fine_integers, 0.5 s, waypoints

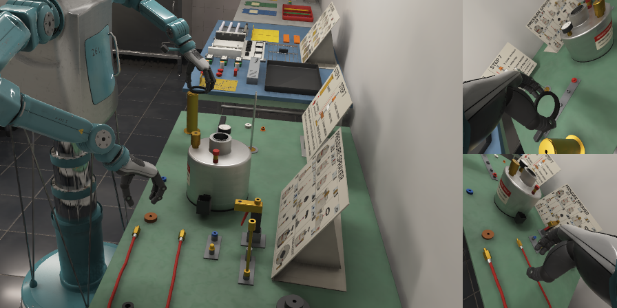R 332 -346 180, 0 0 -100, 87 50 0, 40, tips 15 19 124, 24 74 125, 6 74 125. L 365 349 224, 0 1 -100, -94 34 0, 61, tips 15 -8 125, 24 -85 126, 6 -84 126. Base. Camera 607 -1321 868, -5 88 -48, 99 10 6
33196,-34562,17960,15747,27132,-21,4037,1479,1882,12384,2363,7418,12501,622,7419,12523,36503,34949,22426,-17965,25695,70,6123,1502,-804,12458,2402,-8458,12562,620,-8396,12571,0,0,0

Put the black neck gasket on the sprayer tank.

33197,-34571,17961,15744,27132,-11,4047,1456,1814,12384,2362,7423,12498,621,7424,12519,40460,24589,23102,-17975,25714,-25,4641,1507,-1776,12444,2366,-8042,12556,618,-7837,12513,0,-2,0
